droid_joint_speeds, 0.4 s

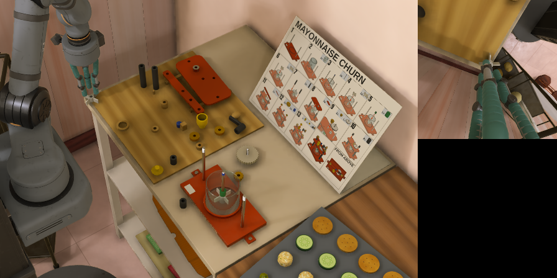R joints -74 35 27 124 -9 34 50, 339 341 871, 0 0 -100, -33 -94 0, 24. Torso joints 734. Base. Camera -110 -977 2265, 35 53 -77, 83 -55 0

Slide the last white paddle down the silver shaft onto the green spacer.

[-0.02, 0.02, 0.11, 0.02, 0.03, -0.15, 0.04, 0.64, 0.000, 0.000, 0.000, 0.000]
